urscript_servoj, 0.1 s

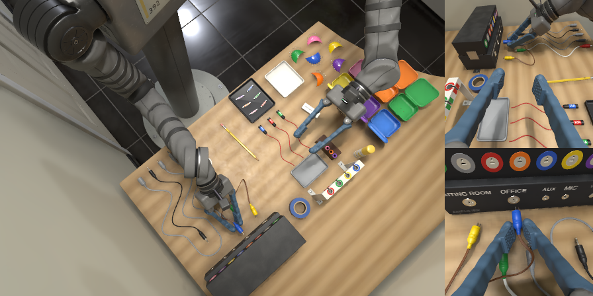R joints 2 -9 11 115 145 77 -30, 569 -327 810, 73 -25 -64, -19 -97 17, 12. L joints 91 25 -123 72 -11 56 -140, 582 -26 935, -13 -90 -42, -94 24 -24, 45. Camera 518 -312 1747, -13 15 -98, 78 62 -1
servoj([0.0308, -0.1563, 0.1839, 2.0152, 2.5245, 1.3360, -0.5206]) # right
rq_move(230) # right
servoj([1.5860, 0.4426, -2.1451, 1.2623, -0.1845, 0.9791, -2.4375]) # left
rq_move(162) # left

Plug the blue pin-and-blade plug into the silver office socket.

servoj([0.0299, -0.1560, 0.1835, 2.0153, 2.5246, 1.3340, -0.5195]) # right
rq_move(255) # right
servoj([1.5856, 0.4419, -2.1449, 1.2612, -0.1845, 0.9795, -2.4379]) # left
